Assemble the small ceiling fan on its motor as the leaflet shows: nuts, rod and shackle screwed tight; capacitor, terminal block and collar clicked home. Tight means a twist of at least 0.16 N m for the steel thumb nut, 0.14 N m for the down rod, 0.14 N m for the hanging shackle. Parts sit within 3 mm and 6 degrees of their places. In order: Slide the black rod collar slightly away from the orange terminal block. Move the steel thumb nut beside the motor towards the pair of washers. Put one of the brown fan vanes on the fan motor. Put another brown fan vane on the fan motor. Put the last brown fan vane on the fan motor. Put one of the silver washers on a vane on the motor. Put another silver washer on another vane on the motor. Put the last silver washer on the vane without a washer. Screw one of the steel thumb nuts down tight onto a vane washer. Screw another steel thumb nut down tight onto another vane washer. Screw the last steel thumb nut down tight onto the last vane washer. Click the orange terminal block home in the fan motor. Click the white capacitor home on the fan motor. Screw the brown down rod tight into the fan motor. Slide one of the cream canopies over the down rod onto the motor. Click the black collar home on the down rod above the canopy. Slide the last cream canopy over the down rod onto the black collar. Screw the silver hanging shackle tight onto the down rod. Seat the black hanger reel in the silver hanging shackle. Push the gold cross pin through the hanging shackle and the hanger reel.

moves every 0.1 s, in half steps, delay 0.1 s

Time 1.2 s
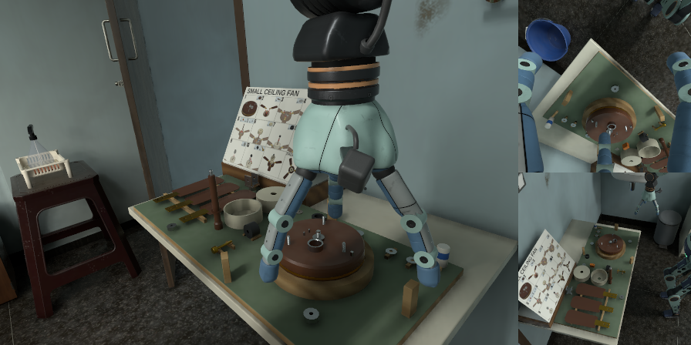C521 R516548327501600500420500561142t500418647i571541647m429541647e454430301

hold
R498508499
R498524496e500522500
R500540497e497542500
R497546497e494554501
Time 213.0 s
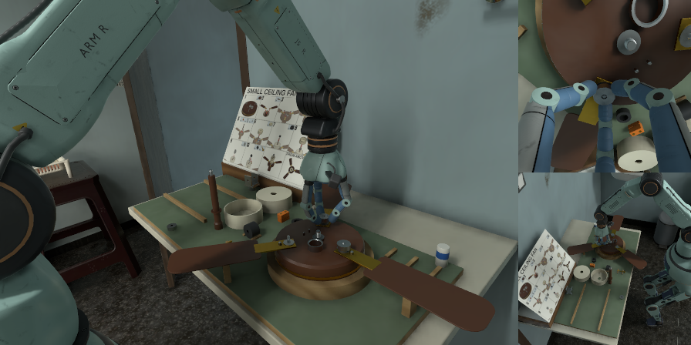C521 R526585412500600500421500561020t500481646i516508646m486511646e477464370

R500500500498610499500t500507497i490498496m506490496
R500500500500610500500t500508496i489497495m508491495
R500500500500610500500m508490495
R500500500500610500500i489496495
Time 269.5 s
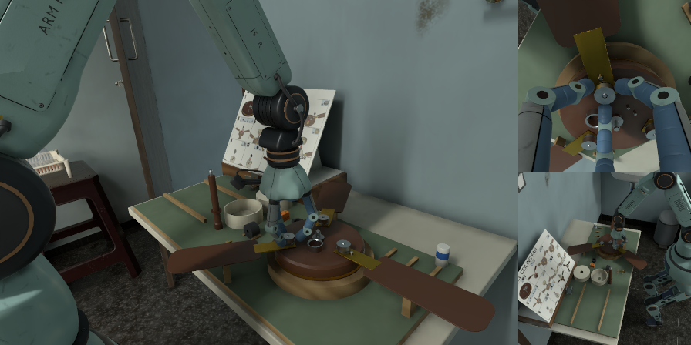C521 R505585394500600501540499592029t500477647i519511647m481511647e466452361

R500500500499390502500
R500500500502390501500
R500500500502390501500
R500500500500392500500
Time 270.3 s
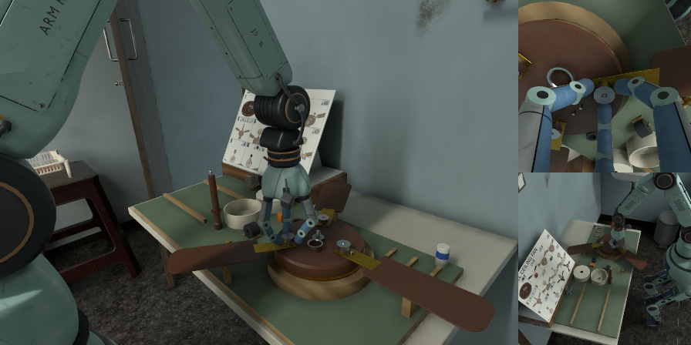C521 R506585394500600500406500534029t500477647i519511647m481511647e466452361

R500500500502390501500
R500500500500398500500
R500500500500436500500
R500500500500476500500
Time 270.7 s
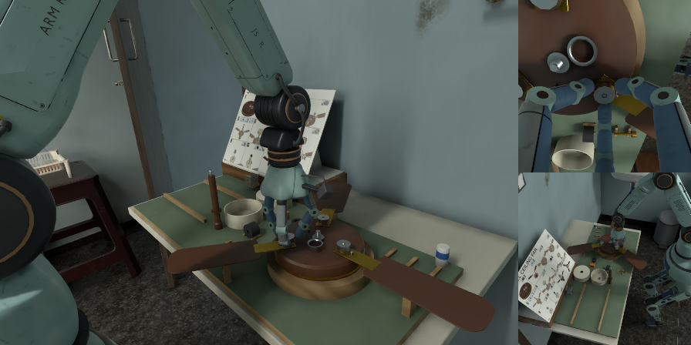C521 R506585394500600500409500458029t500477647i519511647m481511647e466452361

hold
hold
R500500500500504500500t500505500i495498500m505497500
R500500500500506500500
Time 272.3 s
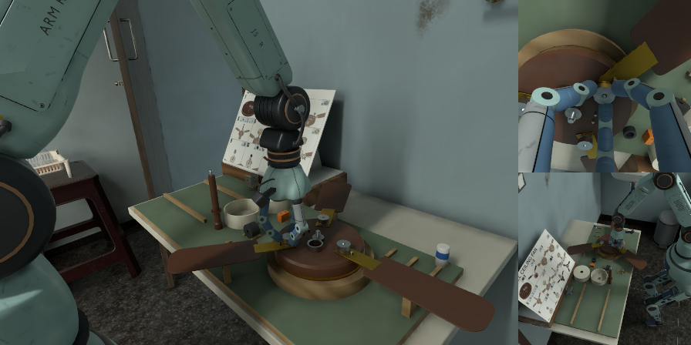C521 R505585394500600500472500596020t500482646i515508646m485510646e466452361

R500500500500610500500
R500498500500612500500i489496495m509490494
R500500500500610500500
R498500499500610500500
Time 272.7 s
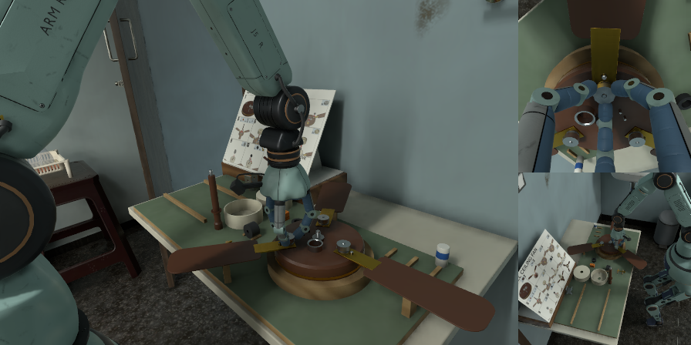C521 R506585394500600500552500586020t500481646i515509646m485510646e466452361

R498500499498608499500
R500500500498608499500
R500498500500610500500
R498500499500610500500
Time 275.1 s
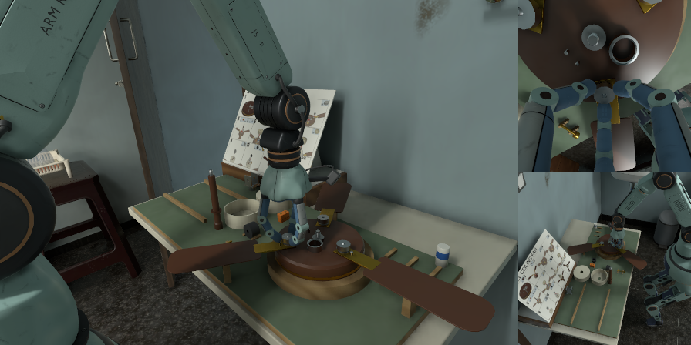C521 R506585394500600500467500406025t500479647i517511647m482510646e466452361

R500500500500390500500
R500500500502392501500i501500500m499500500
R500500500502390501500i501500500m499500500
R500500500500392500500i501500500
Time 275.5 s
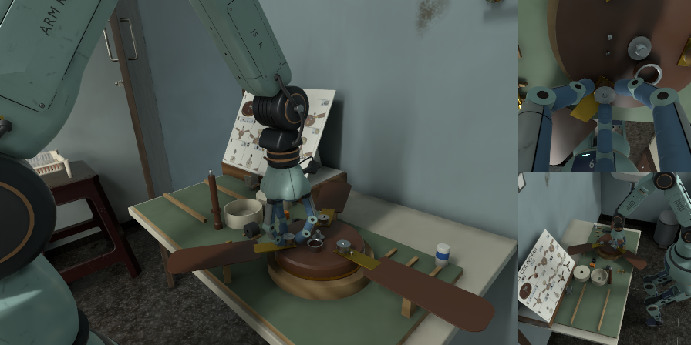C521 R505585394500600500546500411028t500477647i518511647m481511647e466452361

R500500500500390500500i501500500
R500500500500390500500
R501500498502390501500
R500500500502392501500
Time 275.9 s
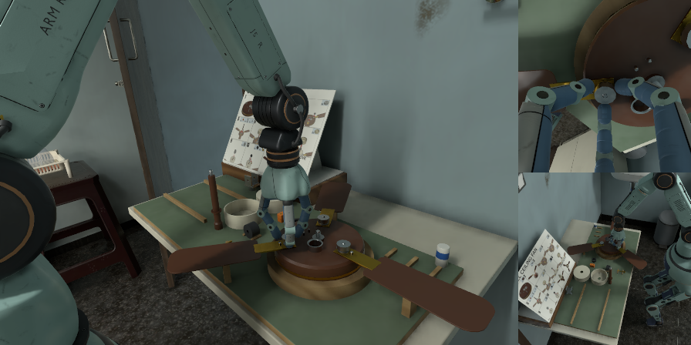C521 R505585394501600500597499474029t500478647i519511647m481511647e466452361

R502500501500392500500
R500500500500390500500
R500500500499390502500
R500500500500388500500
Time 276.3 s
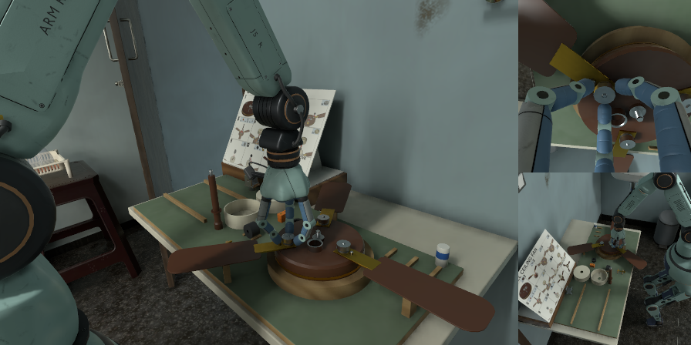C521 R505585394500600500585500552029t500478647i519511647m481511647e466452361

R500500500502392501500
R500500500502392501500
R500500500500390500500
R500500500500390500500
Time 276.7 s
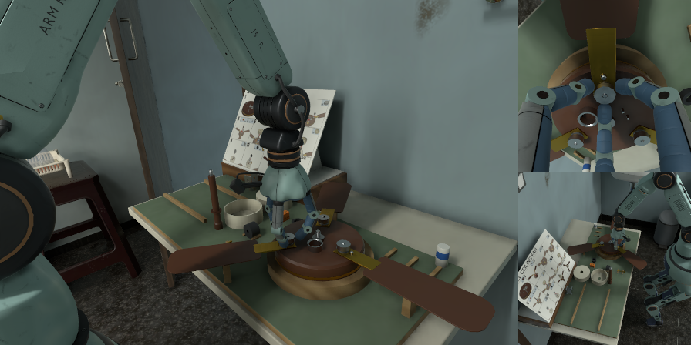C521 R506585394500600501520499598029t500478647i519511647m481511647e466452361

R500500500500392500500
R500500500500392500500
R500500500500390500500
R500500500500390500500
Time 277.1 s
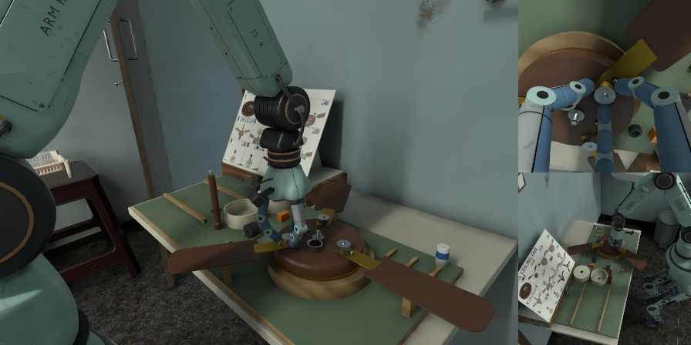C521 R506585394500600500442500581029t500478647i519511647m481511647e466452361

R500500500500390500500
R499500502500390500500
R500500500500390500500
R500500500502390501500
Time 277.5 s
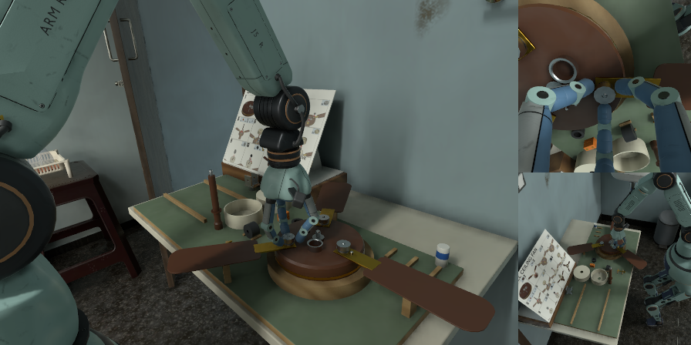C521 R505585394500600500401500513029t500478647i519511647m481511647e466452361

R500500500502398501500
R500500500500436500500
R500500500500476500500
R500500500500496500500
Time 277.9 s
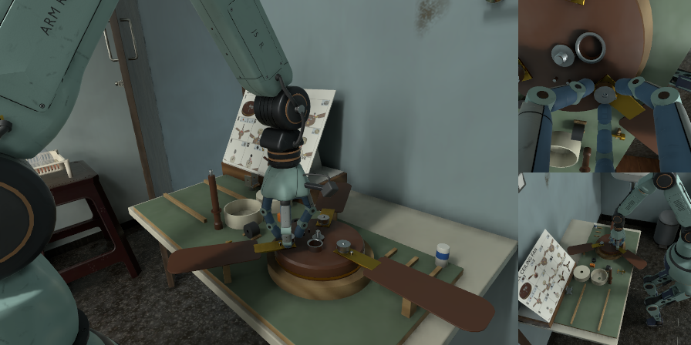C521 R506585394500600500411500455029t500478647i519511647m481511647e466452361

hold
Rt500505500i496498500m504498500
R498500499500502500500
R498500499500506500500t500505500i496498500m504498500
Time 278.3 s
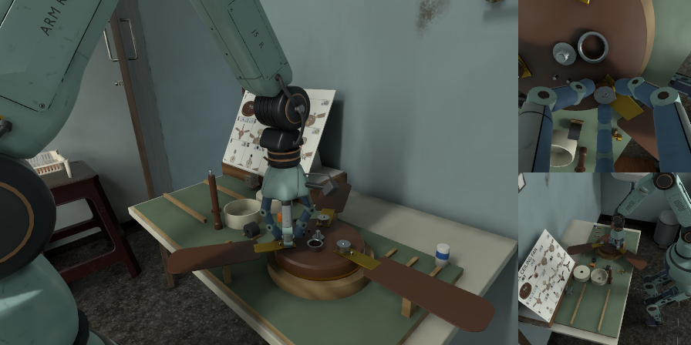C521 R506585394500600500411500455024t500480647i517510647m483510647e466452361

R500500500500510500500t500500499m505497500
R500500500500518500500t500504498i496498498m504498498
R500500500500552500500t500508496i491495495m508495495
R501500498498590499500t500511495i488493493m511493493
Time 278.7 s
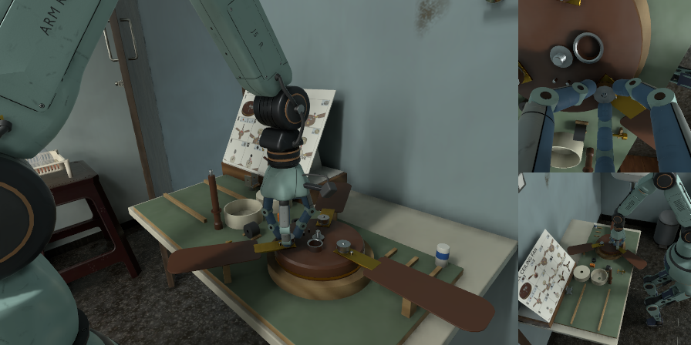C521 R505585394500600500403500474021t500481647i516509647m485509647e466452361

R501500498498608499500t500510496i490494495m509494495
R500500500500610500500t500510496i489493494m510493494
R498498499500608500500t500511496i488492494m512492494
R498498499500610500500m512491493
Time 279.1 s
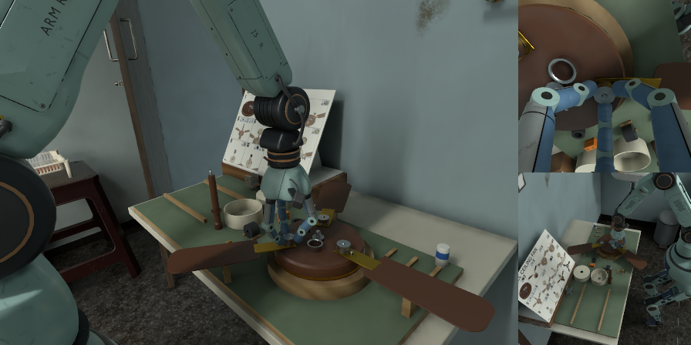C521 R506585394500600500415500552020t500482646i515509646m485509646e466452361

R498498499500610500500t500511495
R500498500500610500500
R500500500500610500500
R498500499500610500500
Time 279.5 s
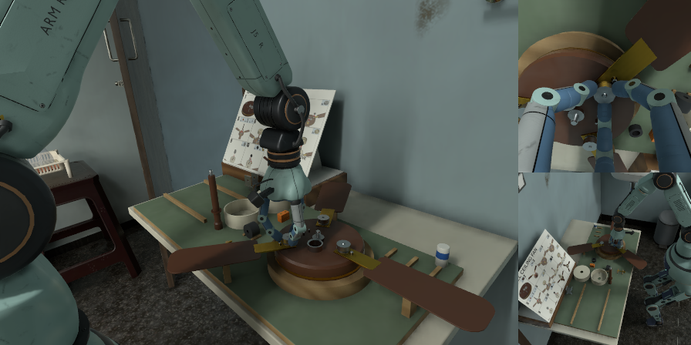C521 R506586394500600501491499600020t500482646i515510646m485509646e466452361

R498498499500608500500
R500498500499610502500
R500498500499612502500i488490493
R498500499498610499500
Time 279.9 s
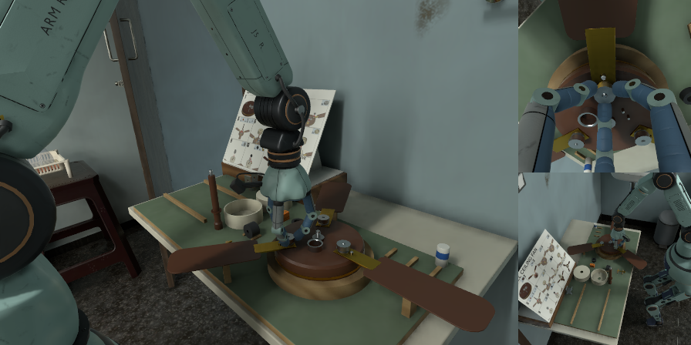C521 R506586394500600500559500581020t500482646i515510646m485509646e467452361

R498500499498608499500
R498498499500606500500
R500498500500594500500
R500500500498576499500
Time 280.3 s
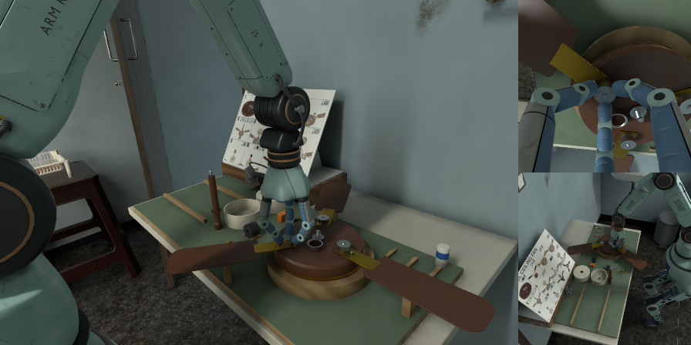C521 R506585394500600500598500518020t500482646i516509646m485509646e466452361

R499500502498568499500
R499500502501568498500
R500498500501566498500
R500498500500566500500
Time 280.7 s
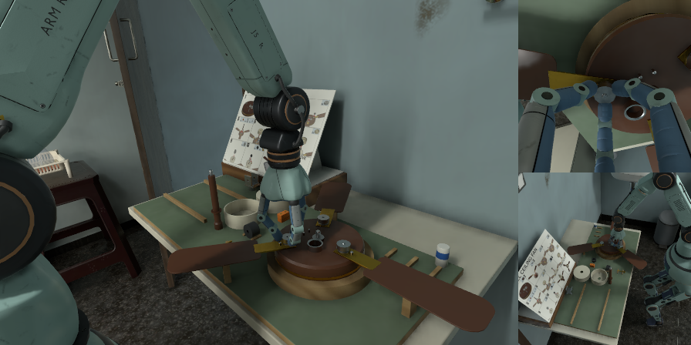C521 R506586394500600500595500468020t500482646i516509646m485509646e466452361

R500498500500566500500
R500498500498566499500
R499498502498566499500
R500498500500566500500
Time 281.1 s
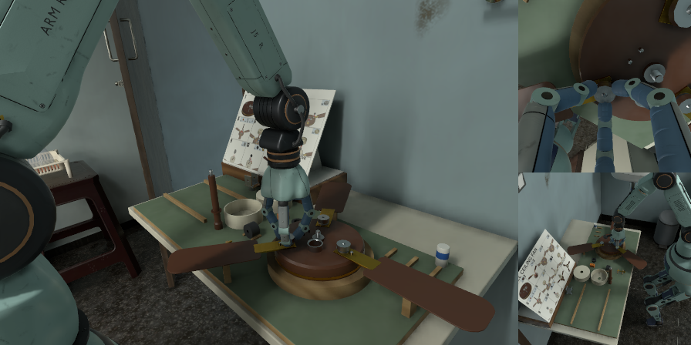C521 R505586394500600500567499426020t500482646i516509646m485509646e466452362

R500498500500566500500m511491494
R500498500500566500500
R500500500500566500500
R500500500498564499500
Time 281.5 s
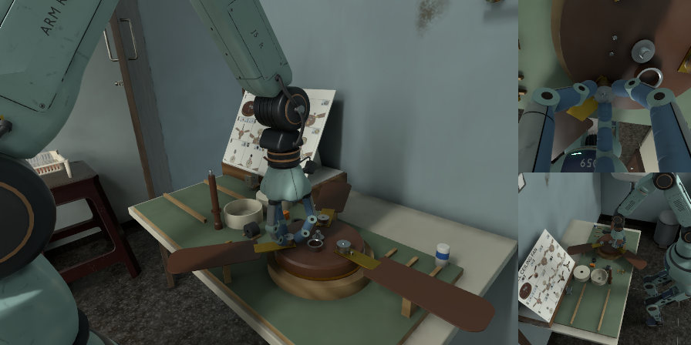C521 R505586394500600500524500403020t500481646i516509646m485509646e466453361

R500498500498566499500
R500498500500566500500
R500498500500566500500
R500500500500566500500i487492493m509489494
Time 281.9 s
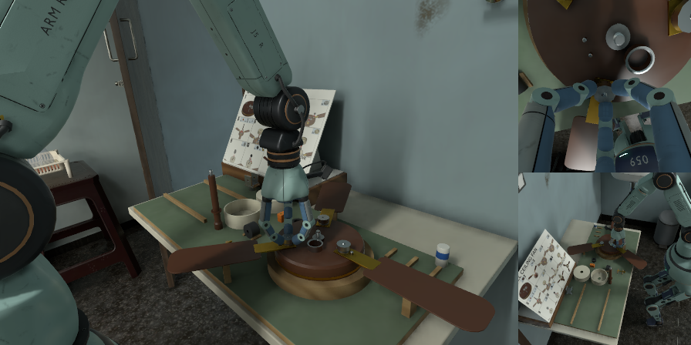C521 R505586394500600500469500405020t500481646i516508646m486509646e466452361

R500500500498566499500
R500500500498562499500
R500500500500538500500
R501498498500514500500
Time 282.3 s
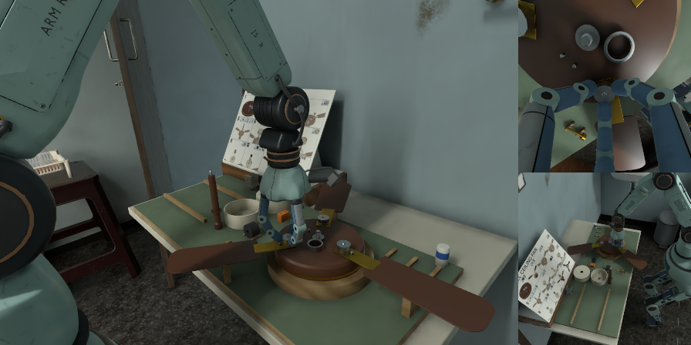C521 R505586394500600500438500421020t500481647i516508646m486509646e466453362

hold
hold
R500500500500488500500t500509496i490494495m507492495
R500500500500472500500t500503499i497498499m502498499
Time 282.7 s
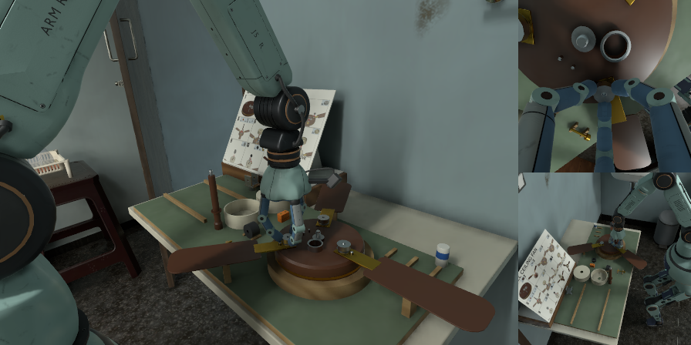C521 R505586394500600500441499420020t500481647i516509646m485508646e466453362

R502500501500444500500t500499500i501500500m499501500
R502500501500416500500t500497500i503501500m498503500
R500500500502402501500t500497500
R500500500502400501500
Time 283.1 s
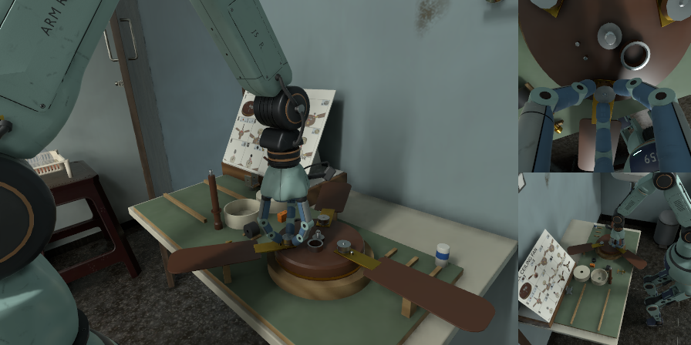C521 R505585394500600499493499400025t500478647i518510647m482509646e466453362

R500500500500400500500i501500500
R500500500500398500500
R500500500502398501500i501500500m499501500
R500500500502400501500
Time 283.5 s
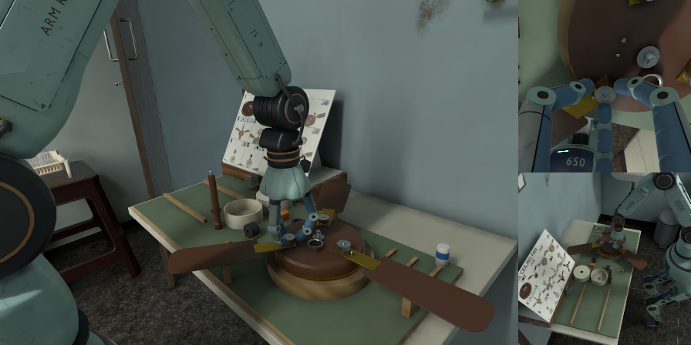C521 R506585394500600500563500423027t500478647i519510647m482510646e466452362

R500500500502398501500i501501500
R500500500500404500500m499501501
R500502500500440500500
hold
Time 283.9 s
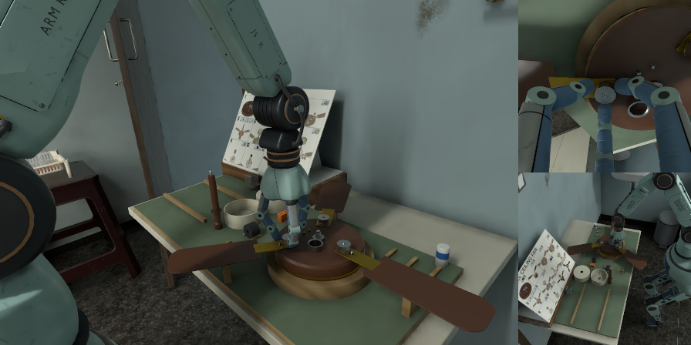C521 R505586394500600500597500475029t500478647i520511647m481511647e466452362

R500502500
hold
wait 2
R503500500t500505500i495498500m505497500
hold
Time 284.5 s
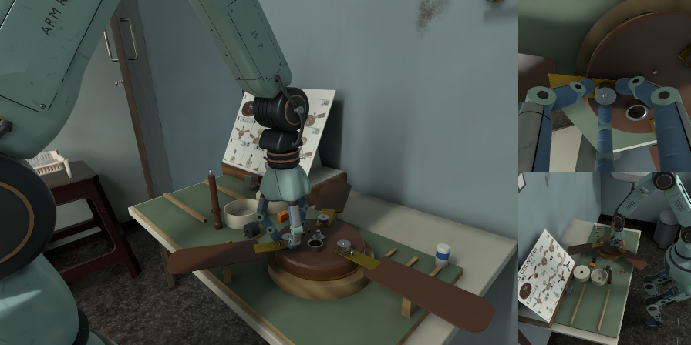C521 R506586394500600500597500476028t500478647i519511647m481511647e467453362

R501500498500502500500t500505500m505497500
R500500500500506500500t500500499m501499500
R500500500500518500500t500508496i491495495m510494495
R500502500500530500500t500516492i482489489m518489488
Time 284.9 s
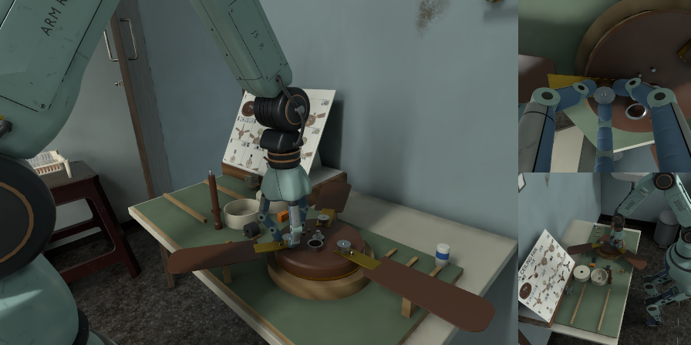C521 R506586394500600500595500470022t500480647i516509647m484510647e467453362

R500500500500534500500t500521489i476486484m525485483
R502500501500534500500t500520490m522485484
R502500501500534500500i476488485m521484485
R500498500500534500500t500514494i483493491m514487491
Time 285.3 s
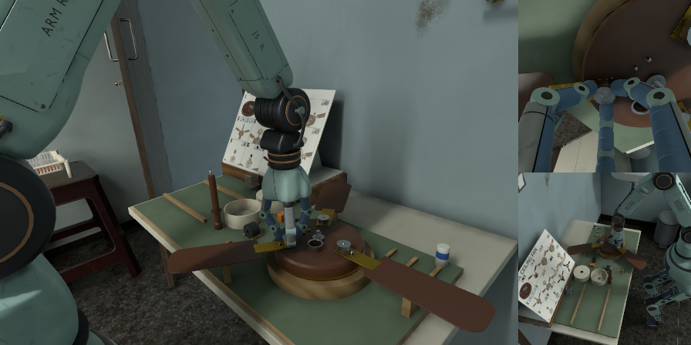C521 R506586394500600500585500447018t500482646i516507646m487511646e467453362

R500498500500534500500i483495492
R500498500498536499500m513485491
R500500500498536499500
R500500500500534500500
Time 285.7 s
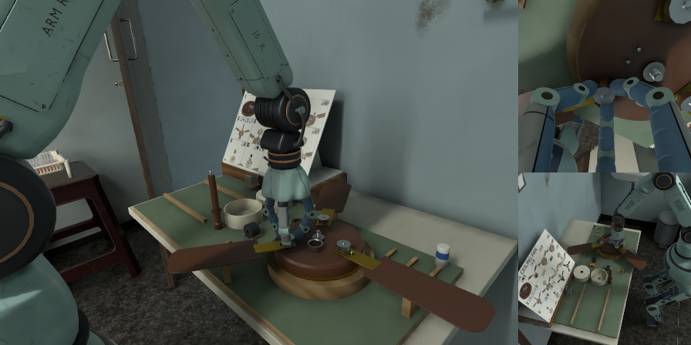C521 R506586394500600500565500424019t500482646i516507646m487511646e467453362

R500500500500534500500m513484490
R500500500500534500500t500516492i480495490m515482488
R500500500500534500500t500518491i478494488m517481486
R500500500500534500500t500520490i476492486m520479484
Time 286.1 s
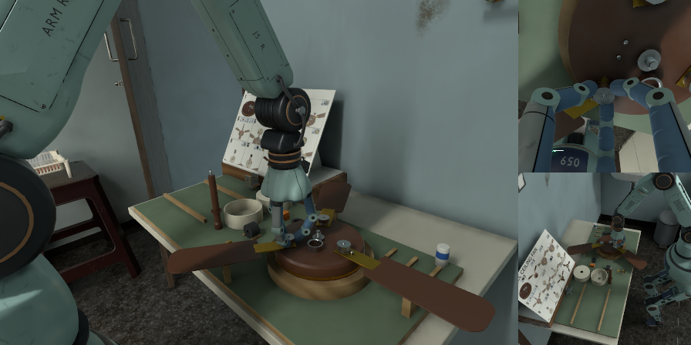C521 R506586394500600500547500412019t500482646i515507646m486511646e467453362

R500498500498536499500
R500498500498534499500i476493486m519479484
R500500500501524498500
R500500500501516498500
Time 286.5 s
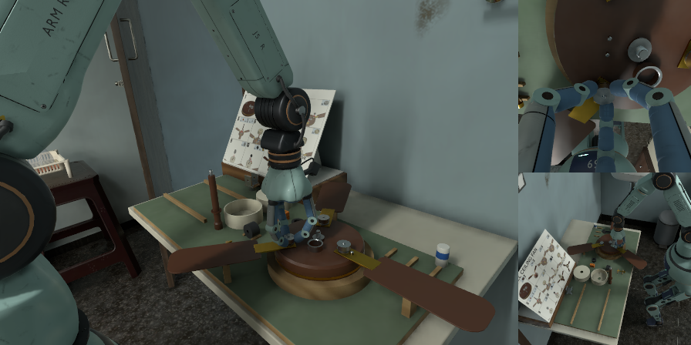C521 R506586394500600500526500403018t500482646i515507646m486511646e467453362

R500498500500514500500m519478484
R500498500500512500500
R500500500500512500500i476494487m518477484
R499498502500512500500
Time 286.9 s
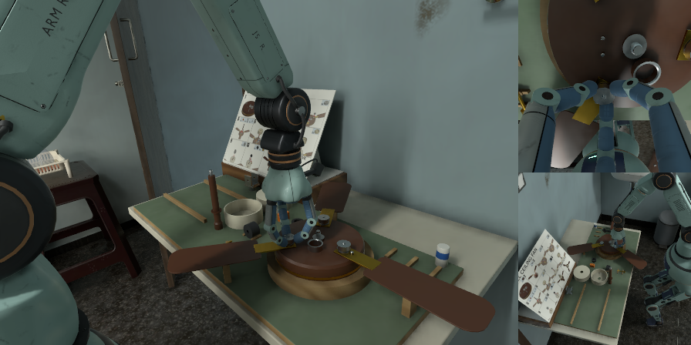C521 R506586394500600500516500401018t500482646i515507646m486511646e467453362

R499498502500512500500
R500500500500512500500
R500500500500512500500i476495487m518476484
R500498500500512500500
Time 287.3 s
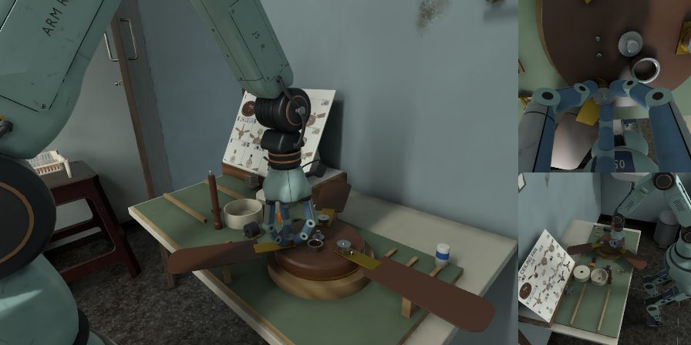C521 R506586394500600500508500400018t500482646i515507646m486511646e467453362

R499498502500512500500
R499500502498512499500m518475483
hold
R500498500500504500500
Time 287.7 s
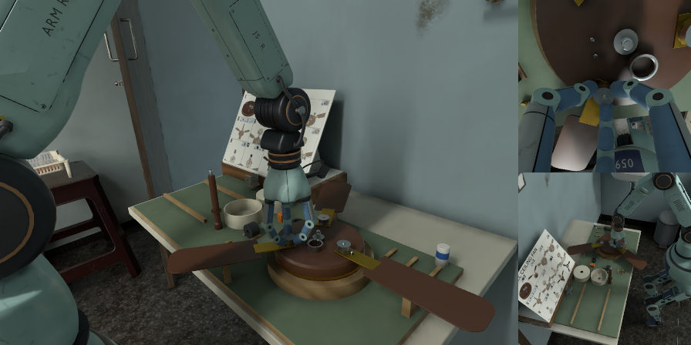C521 R506586394500600499501499400018t500482646i514508646m486510647e467453362

hold
hold
R499500502500490500500t500515493i484494492m517483488
R499500502500472500500t500505498i494498498m505493497
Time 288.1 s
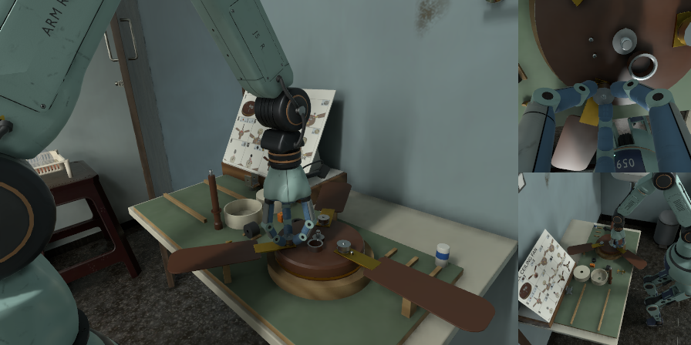C521 R506586394500600500507500400019t500482646i514508646m485510647e467453362

R499500502500440500500t500499500i501500500m499500500
R499500502500410500500t500497500i503501500m498501500
R497500500500394500500t500496500i504500500m498502500
R500500500502392501500
